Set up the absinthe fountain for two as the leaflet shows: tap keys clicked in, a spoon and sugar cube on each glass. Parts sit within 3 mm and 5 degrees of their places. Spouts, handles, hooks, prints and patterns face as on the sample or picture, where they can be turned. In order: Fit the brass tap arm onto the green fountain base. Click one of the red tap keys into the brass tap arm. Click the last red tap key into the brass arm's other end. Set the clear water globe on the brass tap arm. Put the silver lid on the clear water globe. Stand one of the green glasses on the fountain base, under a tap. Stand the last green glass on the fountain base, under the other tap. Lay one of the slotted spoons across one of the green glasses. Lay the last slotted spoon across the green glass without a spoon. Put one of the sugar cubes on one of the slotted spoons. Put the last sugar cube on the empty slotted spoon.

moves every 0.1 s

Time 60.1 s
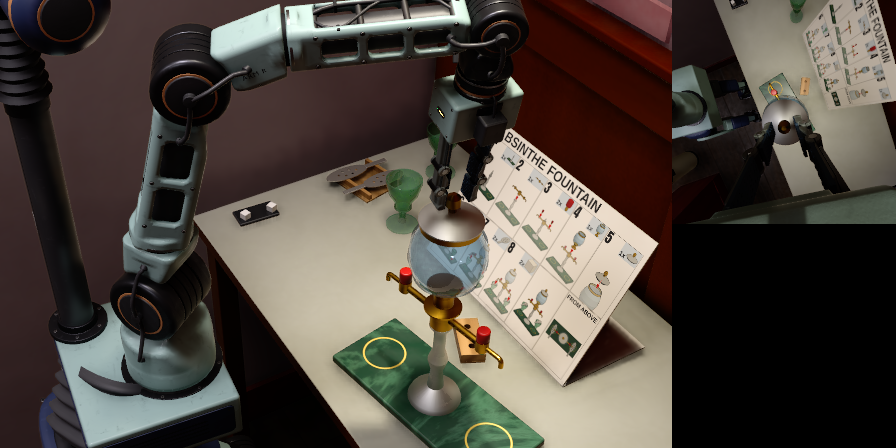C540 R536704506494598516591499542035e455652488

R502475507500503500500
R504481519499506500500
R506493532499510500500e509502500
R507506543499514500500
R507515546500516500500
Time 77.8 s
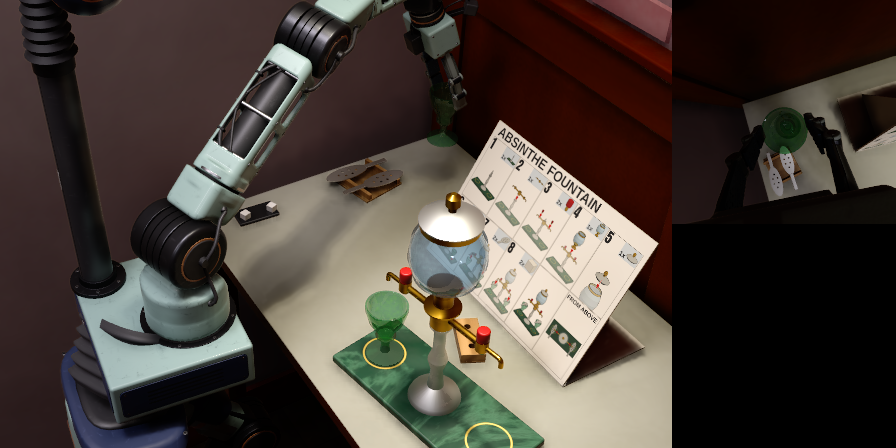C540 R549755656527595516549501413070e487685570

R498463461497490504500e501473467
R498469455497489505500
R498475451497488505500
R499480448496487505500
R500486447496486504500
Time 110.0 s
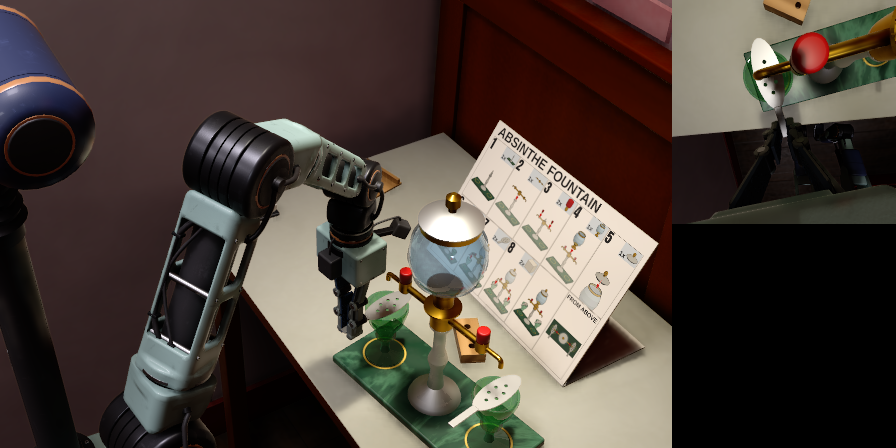C540 R502779517500600501565500424010e472658452

R500501500
hold
hold
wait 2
R500494500
R499488501
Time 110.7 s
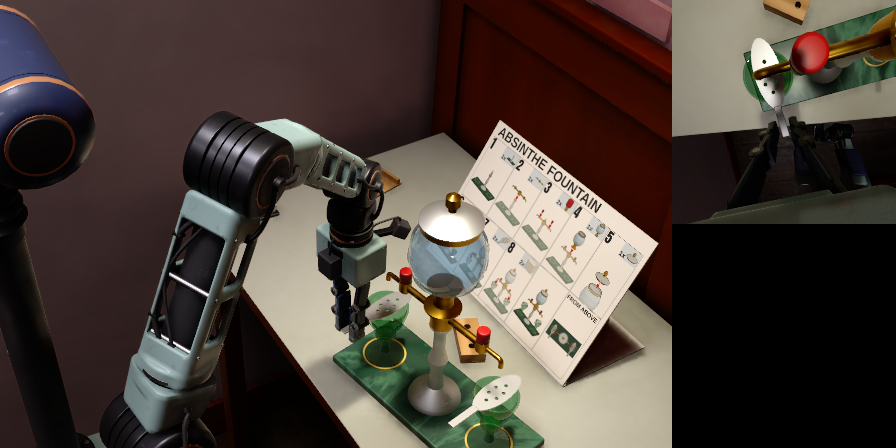C540 R502778517500600501565500424021e472657451

R496483506501500499500
R493481515502499498500
R486486527502499497500
R481494538503499496500
R477502544504498495500
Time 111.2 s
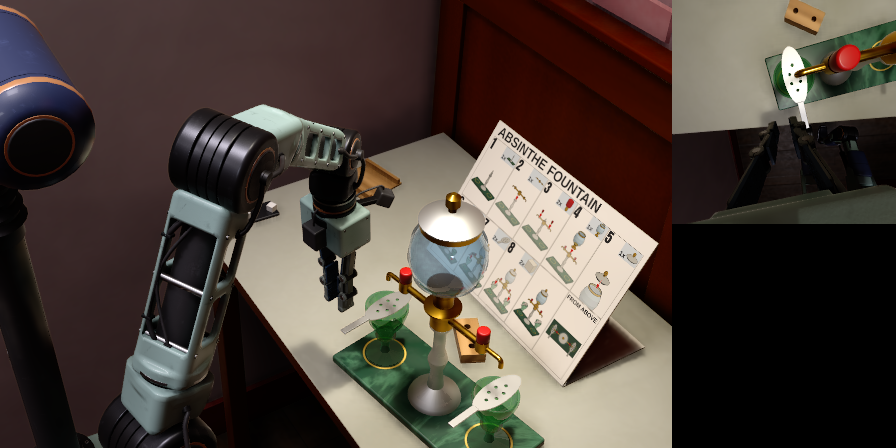C540 R496771527505600504566500425021e468657453

R476505546505498495500
R476508547505498495500
R477509547506499495510
R477511546506499495500
R477511545506498494500
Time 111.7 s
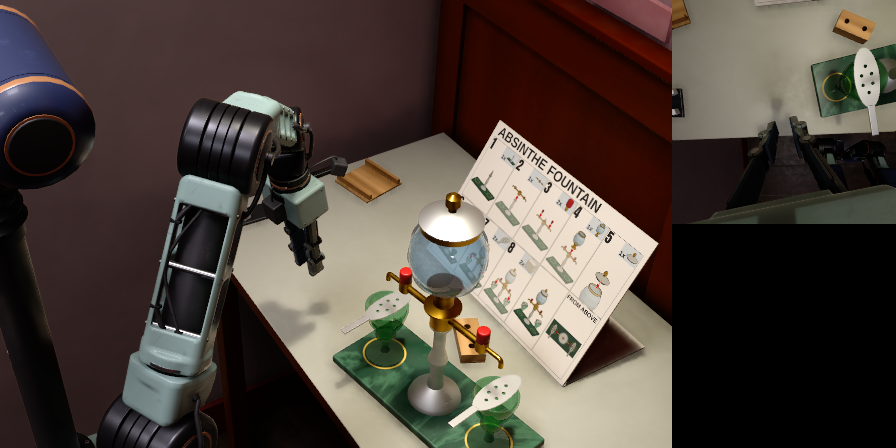C540 R483775552514598513568501427028e467662467

R477512546505498494500
R477512547505498495500
R478513547506498495500
R479513546506498495500
R479513546506498495500
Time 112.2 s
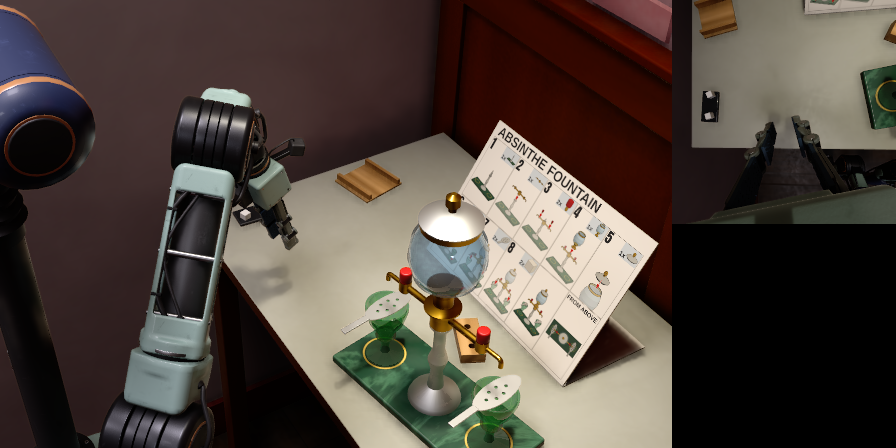C540 R470782577522595523570500429031e460673485

R479513545506498494500e484525529
R478513545506498494500
R478514546506498495500
R479514545506498495500
R479515545506498495500
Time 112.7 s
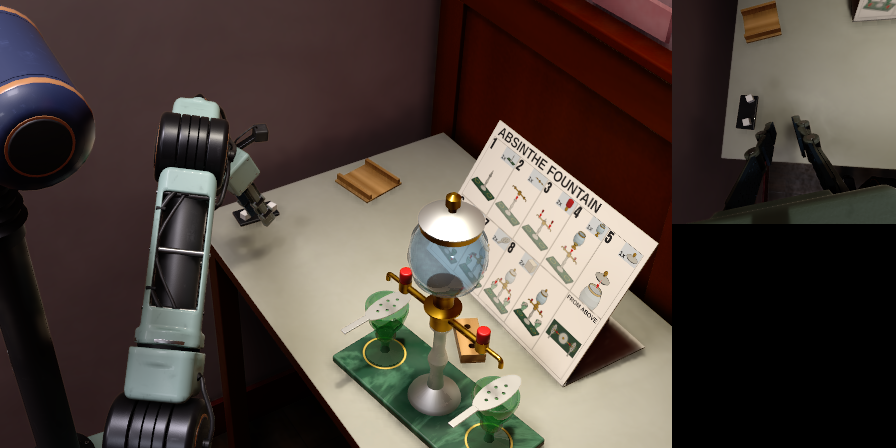C540 R458789601530590532573500431031e449689501

R480515543506498495500
R482514539505499496500
R488512528504499497500
R492510519503499498500
R497506510
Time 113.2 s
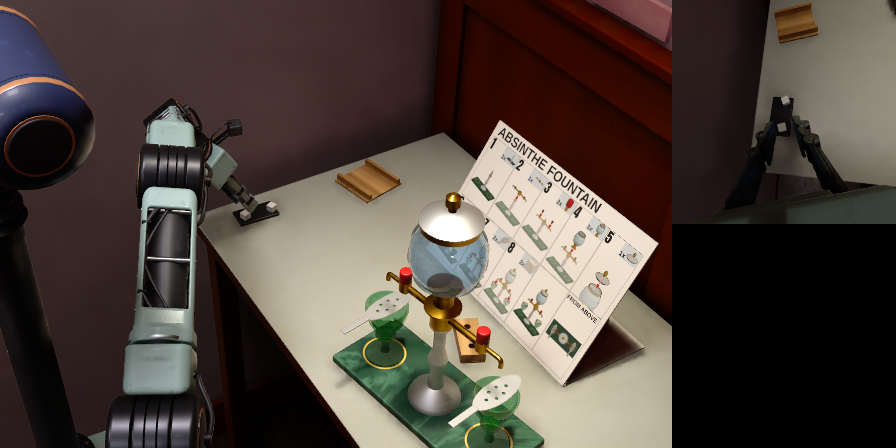C540 R448796619535585539574500433031e440707511

R499504504
R500502501501499500500
hold
hold
R501503500
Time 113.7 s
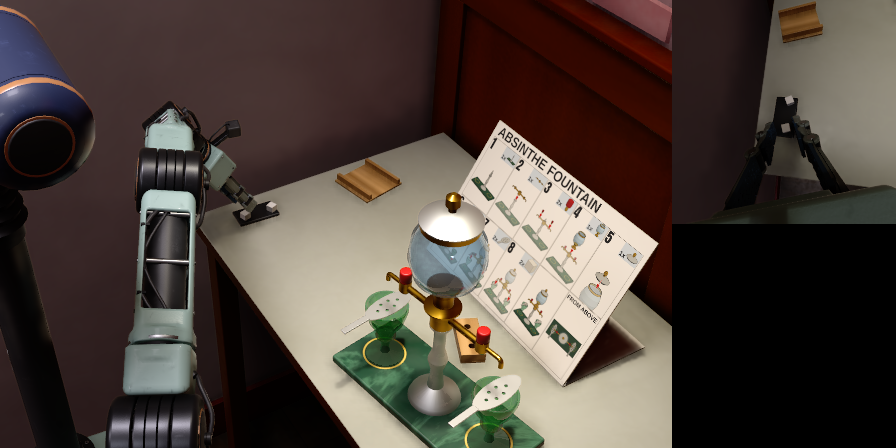C540 R448797620535585540574501433031e439708511

R500507500
R500512500
R499515500
R500513500
R500509500501500500500
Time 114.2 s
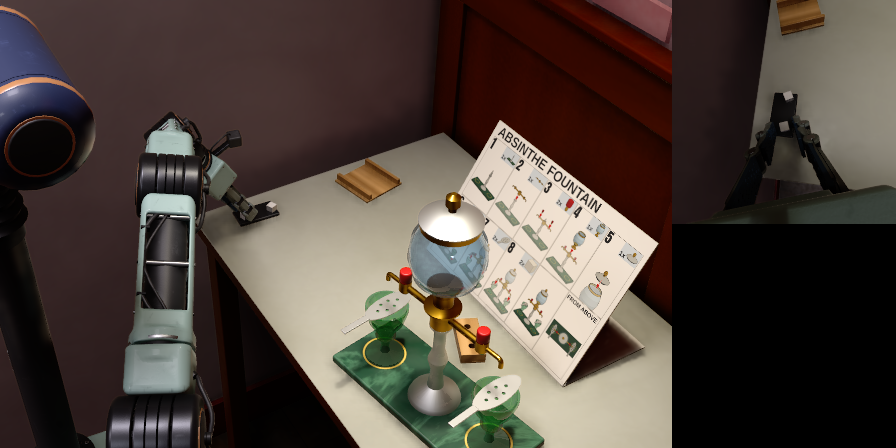C540 R448803620535585540574501433031e439711512

hold
R499501500
hold
R500501500500500500482
hold
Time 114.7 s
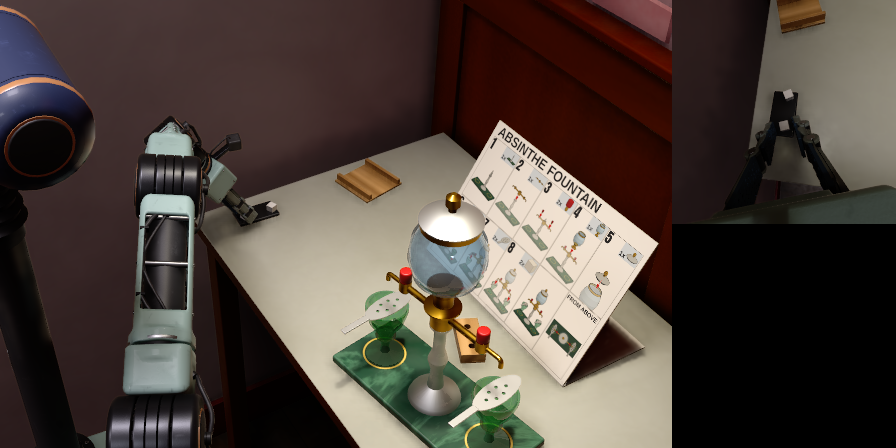C540 R448804620535584541574501433030e439711512

hold
hold
R500499500500500500496
hold
R500500500
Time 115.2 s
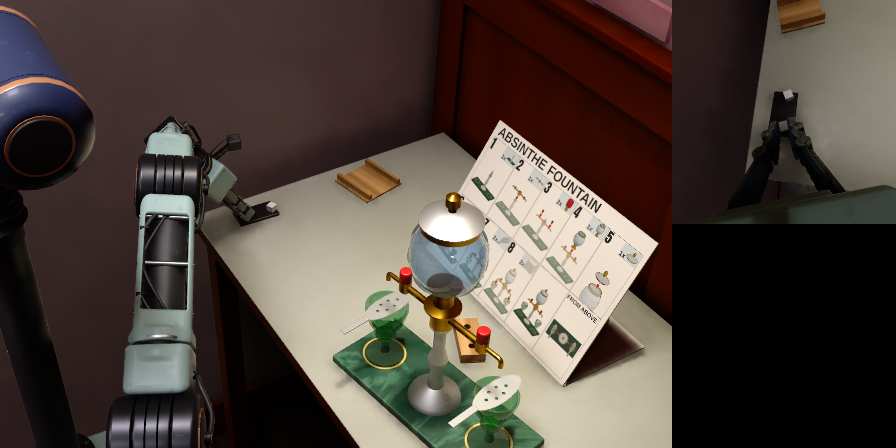C540 R448804620535584541574501433015e439711512

hold
hold
R500494500
R501488499500501500500
R504483493499504500500
R509482486499508500500
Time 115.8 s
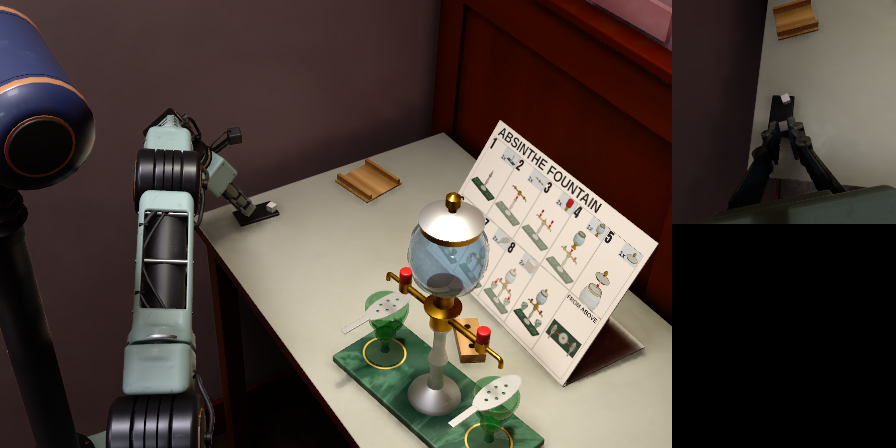C540 R449799618537584539572501430015e439709511

R514480478500513500500
R518479471500517500500
R521479467499519500500
R522481466499519500500e505478489
R521482466499519501500
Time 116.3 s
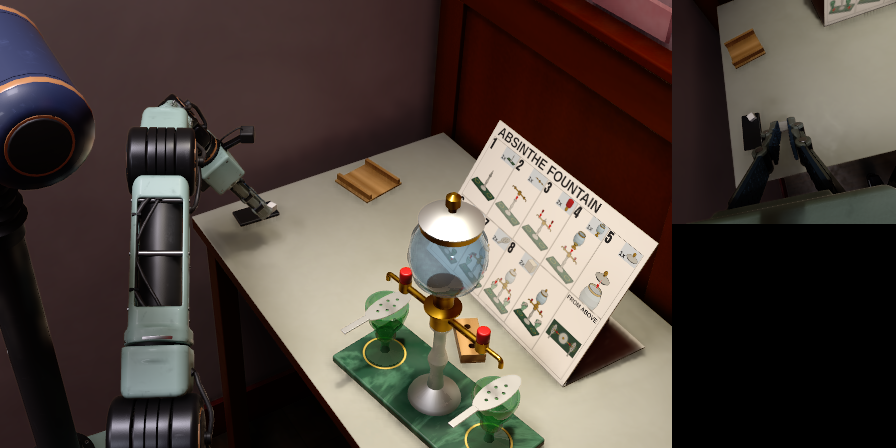C540 R460788602546585526546502411015e439695505

R522481466499520501500
R522481466499520501500
R521482466499520500500
R522483465499520500500
R522484465499520501500
